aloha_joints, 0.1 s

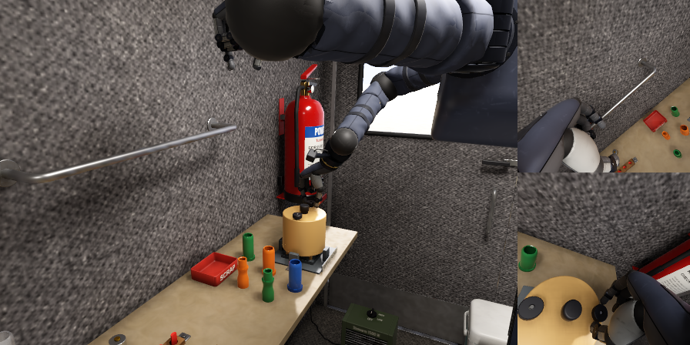R joints 71 25 -113 108 27 -82 119, 471 -84 916, 0 0 -100, 95 -30 0, 17, tips 15 24 124, 15 70 126, 7 43 71, -10 40 61, -21 39 56. L joints 90 72 -53 130 82 -98 54, 427 281 1314, 0 0 -100, -100 0 0, 29, tips 15 -17 125, 15 -77 126, 6 -44 74, -10 -40 66, -21 -39 60. Torso joints 846. Base. Camera -20 852 1305, 57 -78 -27, -81 -58 -2
[1.569, 1.249, -0.924, 2.265, 1.438, -1.712, 0.942, 0.30, 0.015, -0.017, 0.125, 0.015, -0.077, 0.126, 0.006, -0.044, 0.074, -0.010, -0.040, 0.066, -0.021, -0.039, 0.060, 1.242, 0.444, -1.977, 1.880, 0.476, -1.438, 2.074, 0.18, 0.015, 0.024, 0.124, 0.015, 0.070, 0.126, 0.007, 0.043, 0.071, -0.010, 0.040, 0.061, -0.021, 0.039, 0.056, 0.846, 0.000, 0.000, 0.000]

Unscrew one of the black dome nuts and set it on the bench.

[1.569, 1.248, -0.924, 2.264, 1.438, -1.712, 0.943, 0.30, 0.015, -0.016, 0.125, 0.015, -0.077, 0.126, 0.006, -0.044, 0.074, -0.010, -0.040, 0.066, -0.021, -0.039, 0.060, 1.168, 0.323, -1.854, 1.733, 0.654, -1.719, 2.388, 0.18, 0.015, 0.024, 0.124, 0.015, 0.069, 0.126, 0.007, 0.043, 0.074, -0.010, 0.041, 0.063, -0.022, 0.039, 0.059, 0.846, 0.000, 0.000, 0.000]
